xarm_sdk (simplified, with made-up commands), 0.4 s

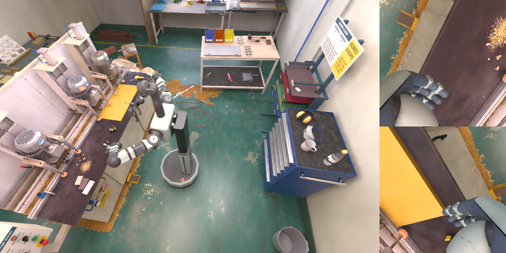R 561 -280 1041, 99 13 1, 1 1 -100, 81, tips 12 -10 103, 18 89 104, 3 90 105, -10 90 102. L 581 213 1035, 98 -21 -1, 1 -1 100, 50, tips 13 -8 105, 18 -70 105, 3 -71 105, -11 -71 102. Base. Camera -361 765 2351, 13 -55 -82, -98 -17 -4
right.set_servo_cartesian([561.4, -279.7, 1041.4, -89.4, 0.5, -82.4])
right.set_gripper_position(850)
right.move_thumb(12.3, -10.3, 103.2)
right.move_index(17.8, 89.1, 104.2)
right.move_middle(3.0, 89.5, 105.4)
right.move_ring(-10.2, 90.4, 102.2)
left.set_servo_cartesian([581.4, 212.8, 1035.1, 90.4, -0.6, 77.7])
left.set_gripper_position(529)
left.move_thumb(12.8, -7.8, 104.9)
left.move_index(17.7, -70.1, 105.3)
left.move_middle(3.2, -71.0, 105.2)
left.move_ring(-10.7, -71.0, 102.0)
base.move(0.0, 0.0, 0.0)

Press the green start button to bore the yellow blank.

right.set_servo_cartesian([561.9, -279.5, 1041.0, -89.4, 0.5, -82.4])
right.move_thumb(12.5, -9.7, 103.7)
right.move_index(17.8, 88.5, 104.7)
right.move_middle(3.1, 89.3, 105.5)
right.move_ring(-10.1, 90.4, 102.3)
left.set_servo_cartesian([581.8, 212.9, 1034.8, 90.5, -0.6, 77.7])
left.set_gripper_position(533)
left.move_thumb(12.9, -7.2, 104.9)
left.move_index(17.6, -69.8, 105.3)
left.move_middle(3.2, -71.1, 105.2)
left.move_ring(-10.7, -70.8, 102.0)
base.move(7.2, 121.2, -0.5)
